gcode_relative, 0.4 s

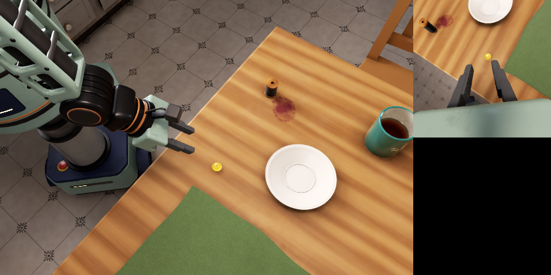R 333 469 111, 7 64 -77, 100 -9 1, 32. Camera 636 505 727, -45 -1 -89, 11 99 -7

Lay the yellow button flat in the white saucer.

G91 G1 X7.6 Y28.2 Z-41.6 A-6.1 B1.6 C-10.8 S32.5
